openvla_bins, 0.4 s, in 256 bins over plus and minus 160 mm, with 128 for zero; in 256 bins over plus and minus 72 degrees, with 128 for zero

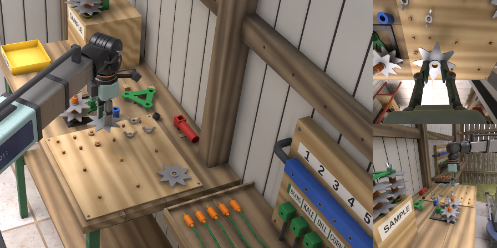R -232 -20 1761, -9 79 61, 50 57 -65, 25. Base. Camera 1184, 10 -78 -62

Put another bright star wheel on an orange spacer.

88 74 160 129 124 125 31 128 128 128
